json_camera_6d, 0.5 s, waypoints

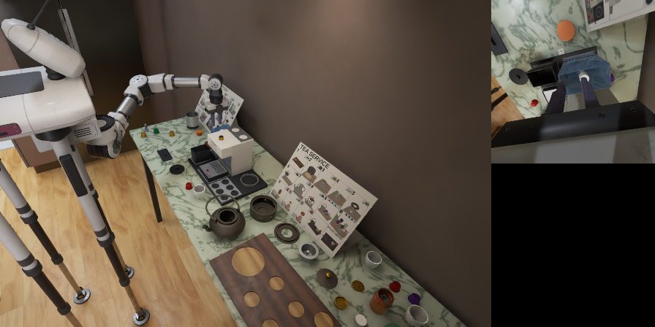R -153 -217 1466, -4 78 62, 85 -30 44, 30. Base. Camera 964, 4 -78 -62
{"arm": {"position": [-0.153, -0.217, 1.466], "rotation": [-0.529, -0.547, 0.649, 0.848, -0.301, 0.437], "gripper": 0.030}, "base": [0.000, 0.000, 0.000]}

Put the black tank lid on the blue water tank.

{"arm": {"position": [-0.335, -0.189, 1.473], "rotation": [-0.522, -0.544, 0.657, 0.852, -0.295, 0.433], "gripper": 0.030}, "base": [0.000, 0.000, 0.000]}
